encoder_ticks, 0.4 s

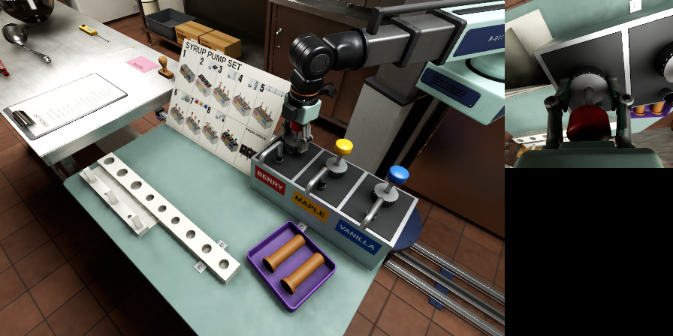R joints 101 90 85 85 0 -89 -17, -68 -620 156, 0 0 -100, 99 10 0, 51. Torso joints 705. Base. Camera 323 -987 634, -57 35 -75, 50 86 2
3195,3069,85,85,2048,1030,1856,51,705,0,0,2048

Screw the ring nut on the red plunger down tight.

3194,3068,85,85,2045,1028,2572,40,705,0,0,2048
